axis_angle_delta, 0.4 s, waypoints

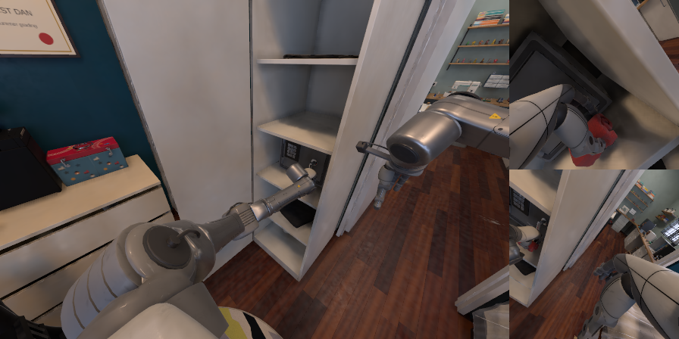R 651 78 1077, 0 0 -100, 100 0 0, 104, tips 9 -10 133, 25 112 135, 7 113 135, -11 113 131. L 862 392 815, 31 15 -94, -95 8 -30, 36, tips 14 -20 135, 25 -72 136, 7 -72 135, -11 -69 132. Camera 121 65 1409, 59 60 -54, 71 -70 0

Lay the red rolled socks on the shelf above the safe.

right position: -0.1 0.0 0.0; rotation: 0.02 -0.95 0.31 0.1
left position: -6.4 1.3 6.1; rotation: -1.00 -0.01 0.08 0.9; gripper: 1.9; thumb: 0.1 -1.1 -0.1; index: 0.0 0.4 -0.1; middle: 0.0 0.3 -0.1; ring: 0.0 0.2 -0.1
